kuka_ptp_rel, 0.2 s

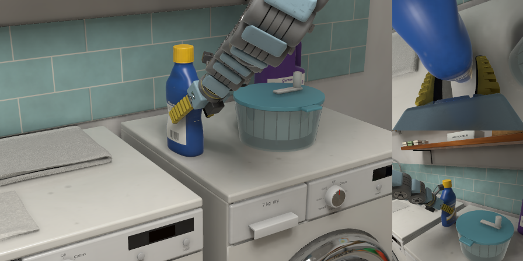R joints 13 -12 -18 28 8 -11 -50, 446 56 101, 74 1 -68, 0 -100 -1, 73. Torso joints 577. Base. Camera -711 724 537, 81 -48 -34, -51 -86 -1

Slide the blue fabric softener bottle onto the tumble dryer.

PTP_REL {A1 0.05, A2 -0.05, A3 -0.50, A4 -0.02, A5 -0.51, A6 0.12, A7 -0.01}
GRIP(49.8)
